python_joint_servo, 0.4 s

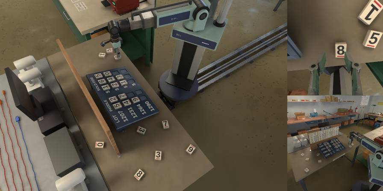R joints 48 87 62 62 1 -86 -10, 448 -435 67, 3 -1 -100, -62 -79 -1, 46. Torso joints 682. Base. Camera 1271 192 1100, -47 -23 -85, -44 90 0
arm.servo_j([0.836, 1.524, 0.062, 0.062, 0.019, -1.492, -0.171])
arm.gripper.move(0.046)
torso.move(0.682)
base.move(0.000, 0.000, 0.000)

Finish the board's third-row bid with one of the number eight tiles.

arm.servo_j([0.859, 1.506, 0.065, 0.065, 0.001, -1.507, -0.184])
